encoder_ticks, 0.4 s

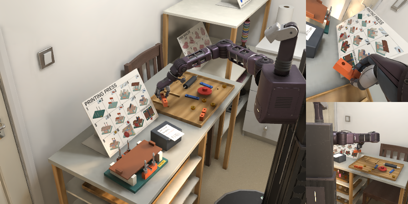R joints 84 66 -98 93 77 -40 17, 549 -304 125, 0 2 -100, 96 27 0, 16, tips 13 25 104, 20 54 105, 5 54 105, -8 35 47, -18 35 43. Torso joints 636. Base. Camera 526 1307 1153, 4 -83 -55, -100 -5 0
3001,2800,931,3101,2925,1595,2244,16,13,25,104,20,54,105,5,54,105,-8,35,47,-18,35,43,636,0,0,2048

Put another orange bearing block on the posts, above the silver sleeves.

2997,2789,933,3098,2914,1597,2260,1,14,35,102,19,48,104,5,49,103,-8,35,47,-18,35,43,636,0,0,2048
